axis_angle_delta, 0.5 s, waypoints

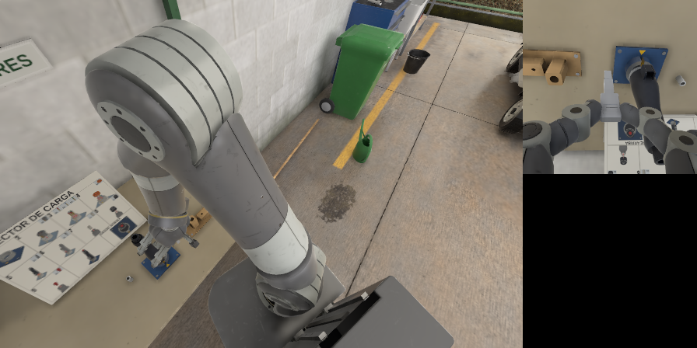R 419 206 204, 30 17 -94, -35 94 6, 15, tips 0 -20 174, 30 100 174, 0 18 176, -30 101 173. Base. Camera 1 115 941, 50 -34 -80, -57 -82 0

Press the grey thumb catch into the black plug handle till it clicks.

position: -0.6 8.2 -1.3; rotation: 0.10 0.90 0.42 0.1; gripper: 0.0; thumb: 0.0 3.2 -1.6; index: 0.0 -0.5 0.2; middle: 0.0 -4.7 -2.9; ring: 0.0 -0.6 0.3
base: 0.0 0.0 0.0
